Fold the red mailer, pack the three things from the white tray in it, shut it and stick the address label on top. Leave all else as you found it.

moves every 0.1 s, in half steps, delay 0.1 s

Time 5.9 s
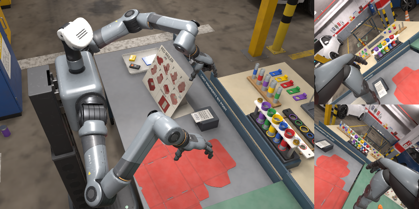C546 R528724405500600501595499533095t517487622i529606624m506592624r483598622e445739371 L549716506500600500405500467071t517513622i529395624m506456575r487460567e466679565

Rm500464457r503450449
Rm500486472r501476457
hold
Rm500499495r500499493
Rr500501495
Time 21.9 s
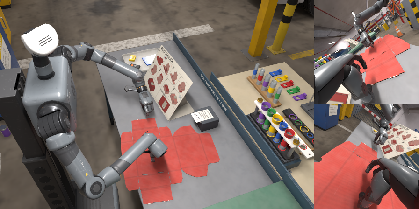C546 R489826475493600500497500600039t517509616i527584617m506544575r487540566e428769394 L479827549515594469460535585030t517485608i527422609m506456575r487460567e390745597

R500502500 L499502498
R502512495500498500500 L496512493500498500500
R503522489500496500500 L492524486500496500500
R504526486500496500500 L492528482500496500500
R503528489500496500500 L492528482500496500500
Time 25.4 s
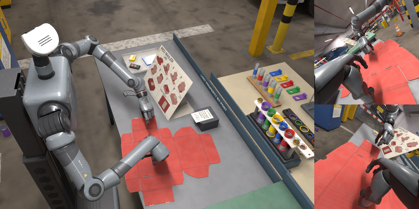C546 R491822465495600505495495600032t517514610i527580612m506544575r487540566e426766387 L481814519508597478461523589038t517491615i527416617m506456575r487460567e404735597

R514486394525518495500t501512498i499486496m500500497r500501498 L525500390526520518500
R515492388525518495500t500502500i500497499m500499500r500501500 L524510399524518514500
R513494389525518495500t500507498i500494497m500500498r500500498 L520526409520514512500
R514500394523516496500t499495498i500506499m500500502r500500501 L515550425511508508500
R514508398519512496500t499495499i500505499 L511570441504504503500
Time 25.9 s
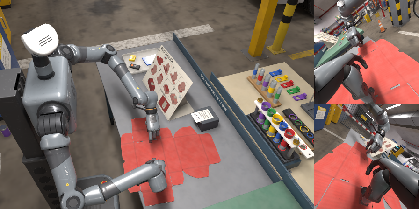C546 R495819436502596528510472595021t518521609i526573610m506544573r487540565e411762376 L486820493493600498474500596039t517492616i527416617m506456575r487460567e427741578

R514522403512508498500t500494499 L506572462e520534450
R514536412 L503562480
R512544431500502500500 L502550492
R507548455 L502540499
R502550478 L499524503
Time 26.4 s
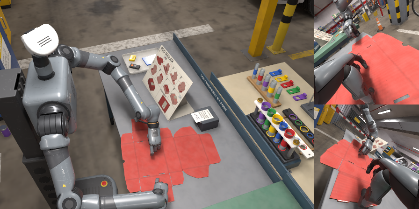C546 R499828416505594534513466593029t518515608i527578609m506544575r487541566e413763377 L487835487493600498474500597039t518492615i527416617m506456575r487460567e429748568

R500548496
R501534502
hold
Li500500501
Rt498498501 L498514501
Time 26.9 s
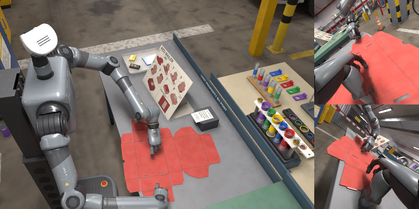C546 R499833415505594533513466593029t518516608i527578609m506544575r487541566e415764379 L487835487494600498474500597039t517492615i527416617m506456575r487460567e429749568

R502508499
R508492491503498501500 Lt499500501
R514480485
R514496488
R505524497500498500500 Lt499499501
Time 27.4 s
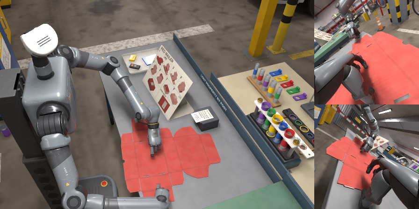C546 R501832413505594534512466593030t517514608i527578609m506544575r487541566e417763378 L487835487494600498474500597039t517492615i527417617m506456575r487460567e429749568

R500524500t501500500
Rt501500500
R500510500
R501510502t501500500
hold
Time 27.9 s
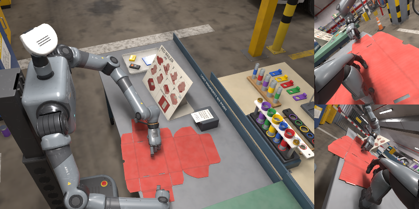C546 R501834412505594533512467594030t517515608i527578609m506544575r487541566e418764379 L487835487494600498474500597039t517492615i527416617m506456575r487460567e429749568

R498506513 L499520503i500499500
R498504524 L499524503
R497504527
R498500524
R498490524
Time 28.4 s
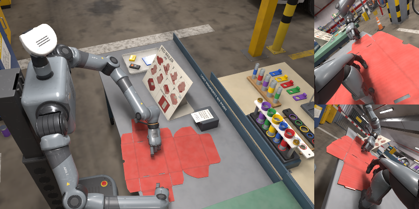C546 R500833415505594532512467594032t515512608i527578609m506544575r487541566e416764379 L487835487494600499474499597039t517492615i527417616m506456575r487460567e430749567

R500478525 L497524504498500501500t499498501i500498501
R500464528t504504499
R499460535t504506498 Li500497501
R497462543 Lt499496501i500495502
R495466549t504507497
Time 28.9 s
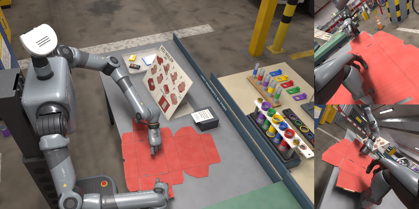C546 R499824419505595532512468594033t516511609i527578609m506544575r487541566e413763376 L488835487494600500474498597039t517493616i527419616m506456575r487460567e430748568

R494476554 Li500494502
R492488559t504506498 Lt500495501i501493502
R491504558 Lt500494501i501492502
R493516545t501500500
R500520504t500497501 Li501492501
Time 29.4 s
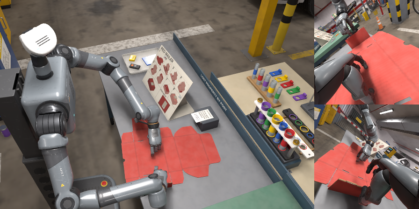C546 R497817431505595532511467594022t521522605i527578609m506544575r487541566e411763376 L487835488494600499474500596039t517492616i527417617m506456575r487460567e430749568

R509520458t498494502 L496524497
R514516430t497491503 L495524496
R520512434t497491503 L497522495
R550504470 L496508493
R579502510t499499500 L499492489i501492501
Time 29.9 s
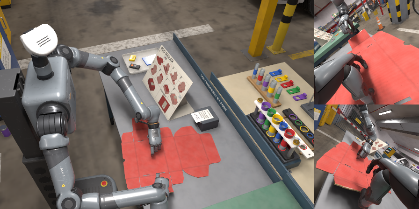C546 R502819419504594534512466593031t518514608i527578609m506544575r487541566e416762376 L487835487493600499474499597039t516491616i527414618m506456575r487460567e430749568

R591502531 L504478491497498499500t501496500
R583502534 L510466497496494497500t501498496i500504497
R563504531 L514470504495488496500t500499493i499510494
R545506527 L521476509492484493500t500499494i499510494
R526510522 L529486516488480491500t500499496i499506496
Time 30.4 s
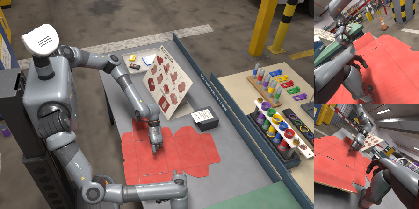C546 R522820427504594534512466593030t517514608i527578609m506544575r487541566e436761388 L491828487497600495467504594032t517486611i527419613m506456575r487460567e429747571

R514514520 L536494519486476487500t500496500i499506499m500500499r500500499
R506514519 L542498522485474486500t500499498i500502497m500501500r500499500
R501514518 L542500522485472486500t500497500i500503499m500500499r500500499
R501514518 L542498522485472486500t501494499i500506499m500500497r500500497
R501516518 L541498520485472486500t500501499i500499499m500500501r500500501
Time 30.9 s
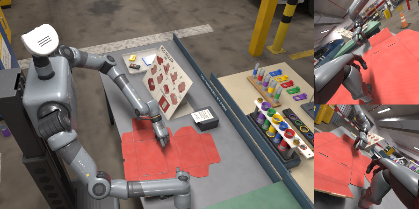C546 R524824432504594534512466593030t517514608i527578609m506544575r487541566e438761392 L502827492512598482446521582026t517483609i527425610m506456574r487460565e421753574

R503514517 L541498520485472486500m500500501r500500501
R503514517 L542500522485472486500m500500502
R501514518 L542500522485472486500
R500514516 L539500520486474487500t500501500
R501508511 L523502512492484491500
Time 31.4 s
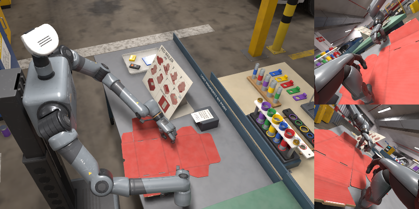C546 R525827437504594534512466593030t517514608i527578609m506544575r487541566e440762396 L514826497529592474431539561029t517485608i527422609m506456575r487460566e412765568

L507502505498494497500
hold
hold
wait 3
L502500499
hold
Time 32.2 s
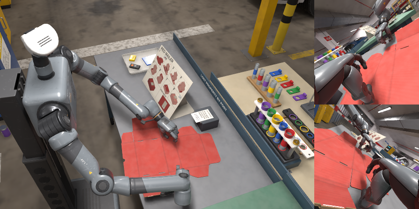C546 R525828438504594534512466593030t517514608i527578609m506544575r487541566e440762396 L515826498531591474430540559029t517485608i527422609m506456575r487460566e411766567

hold
hold
hold
Le486516483
Le475530468
L498500497e473534460
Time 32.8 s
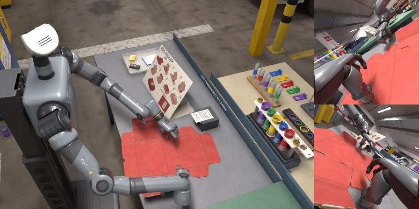C546 R525828438504594534512466593030t517514608i527578609m506544575r487541566e440762396 L516826498531591474430541559029t517485608i527422609m506456575r487460566e408769563

Le473532456
Le472530447
Le474528441
Le480522449
hold
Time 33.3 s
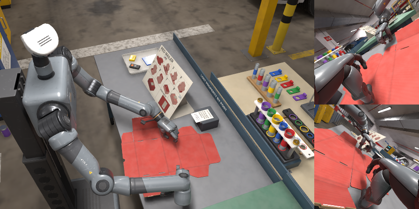C546 R525828438504594534512466593030t517514608i527578609m506544575r487541566e440762396 L516826497531591473431541559029t517485608i527422609m506456575r487460566e402777550

hold
L501500502
hold
hold
R499506503 L503508496499494498500
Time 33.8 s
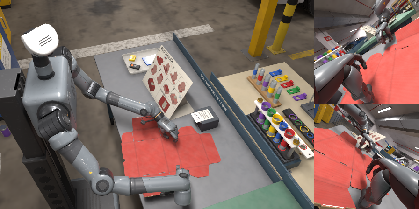C546 R525828438504594534512466593030t517514608i527578609m506544575r487541566e440762396 L516827498531591474430541559029t517485608i527422609m506456575r487460566e401777549

R499512507500502500500 L506520494498486497500e495506482
R500518509 L507528496499486498500e501502493
R500522504 L503528498499492498500e508494507
R501522502 L501530502e510492510
R499524503 L501530502e510494506
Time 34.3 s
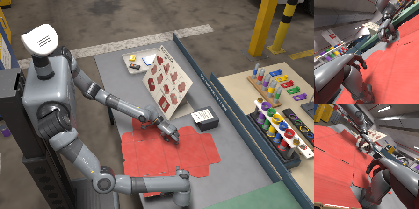C546 R525833439505594534513466593030t517514608i527578609m506544575r487541566e442762399 L517833497535591475426542553029t517485608i527422609m506456575r487460566e402777548

R499518503 L498524501e508498502
Le503500501
hold
Lt501502500
Lt501502500
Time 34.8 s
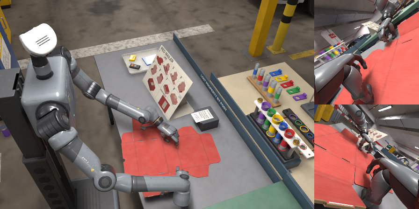C546 R525833439505594533513467593029t517515608i527578609m506544575r487541566e443762400 L517833497534591477426541553028t517484608i527422609m506456575r487460566e403776548

R498510508 Lt501502500
R497506520t501499501
R497504527 Lt501503500
R497502527
R498492522
